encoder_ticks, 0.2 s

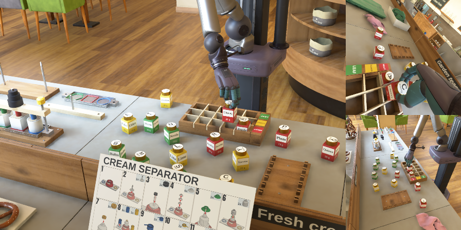R joints 41 32 54 128 22 6 -72, 423 130 148, 1 0 -100, 61 79 1, 31, tips 14 21 125, 24 67 125, 6 67 125, -10 43 56, -22 42 51. Torso joints 672. Base. Camera 1737 701 881, -74 -47 -48, -51 86 -5
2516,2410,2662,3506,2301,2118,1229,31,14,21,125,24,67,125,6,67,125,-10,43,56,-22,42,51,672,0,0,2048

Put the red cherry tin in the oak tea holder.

2488,2427,2633,3501,2295,2107,1230,16,15,31,123,23,62,124,6,62,124,-11,43,56,-21,41,52,672,0,0,2048
